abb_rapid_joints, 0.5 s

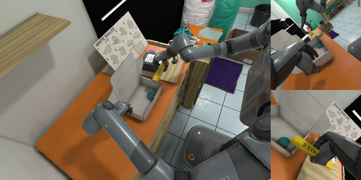R joints 24 32 -38 123 15 -93 50, 530 -100 996, -2 -1 -100, 100 5 -2, 31, tips 17 21 124, 25 68 125, 6 68 125, -14 68 121. L joints 30 51 -13 91 98 -92 -65, 557 261 999, 0 -11 -99, 3 99 -11, 32, tips 17 -22 123, 26 -71 124, 6 -71 124, -15 -71 121. Torso joints 721. Camera 290 452 1641, 38 -44 -81, -86 -48 -14
T_ROB_R: MoveAbsJ [23.7,32.2,-37.7,123.1,14.8,-92.7,50.0], vmax, fine, tool0;
T_ROB_R: g_MoveTo 30.6;
T_ROB_R: Set_thumb [17.2,20.6,123.8];
T_ROB_R: Set_index [25.4,67.7,124.9];
T_ROB_R: Set_middle [5.6,67.7,124.6];
T_ROB_R: Set_ring [-14.4,67.7,120.7];
T_ROB_L: MoveAbsJ [30.4,51.0,-13.2,90.8,98.0,-91.8,-65.2], vmax, fine, tool0;
T_ROB_L: g_MoveTo 32.5;
T_ROB_L: Set_thumb [17.3,-22.0,123.4];
T_ROB_L: Set_index [25.7,-70.9,124.3];
T_ROB_L: Set_middle [5.6,-71.1,124.1];
T_ROB_L: Set_ring [-14.7,-71.1,121.1];
Set_torso [721.1];

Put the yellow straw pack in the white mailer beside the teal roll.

T_ROB_R: MoveAbsJ [36.1,17.4,-47.4,104.2,8.3,-92.5,58.2], vmax, fine, tool0;
T_ROB_R: g_MoveTo 15.8;
T_ROB_R: Set_thumb [18.0,34.8,121.1];
T_ROB_R: Set_index [24.5,59.3,123.0];
T_ROB_R: Set_middle [5.6,62.3,122.9];
T_ROB_R: Set_ring [-14.4,66.3,120.7];
T_ROB_L: MoveAbsJ [30.4,51.0,-13.1,90.8,98.1,-91.8,-65.2], vmax, fine, tool0;
T_ROB_L: g_MoveTo 32.4;
T_ROB_L: Set_thumb [17.4,-22.1,123.4];
T_ROB_L: Set_index [25.3,-70.9,124.3];
T_ROB_L: Set_middle [5.6,-71.2,124.0];
T_ROB_L: Set_ring [-15.2,-71.8,121.1];
